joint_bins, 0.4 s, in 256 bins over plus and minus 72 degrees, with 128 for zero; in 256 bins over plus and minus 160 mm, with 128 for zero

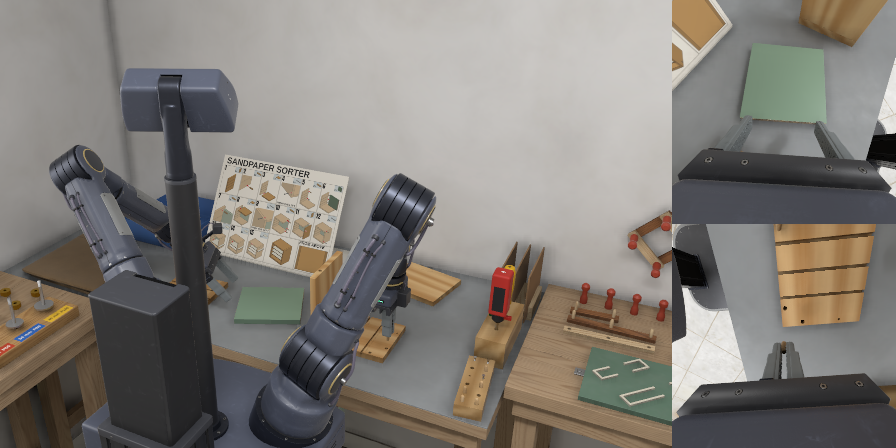R joints 9 16 14 118 -31 52 -65, 376 -223 97, -1 0 -100, 100 0 -1, 6. L joints 54 28 35 114 7 36 -97, 428 245 62, 25 -56 -79, -91 -41 0, 90. Torso joints 465. Base. Camera -900 -705 1019, 81 39 -43, 43 -90 0

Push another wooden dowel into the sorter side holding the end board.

119 141 127 129 120 120 146 1 128 128 128 128 128 128 128 208 128 128 128 128
